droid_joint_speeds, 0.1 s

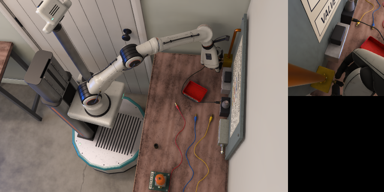R joints -38 48 56 -41 78 118, 732 441 78, 34 50 -80, 10 -86 -50, 6, tips 22 47 154, 25 87 156, 9 62 96, -14 60 83, -31 58 75. Torso joints 458. Base. Camera 727 -518 1739, -21 34 -92, 95 29 -11

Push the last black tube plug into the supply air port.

[-0.01, -0.04, 0.08, 0.01, -0.03, 0.03, 0.96, 0.011, 0.000, 0.005, 0.000, 0.000, 0.000, -0.005, 0.002, 0.016, 0.000, 0.000, 0.000, 0.000, 0.005, -0.010, -0.001, 0.000, 0.000, 0.00]
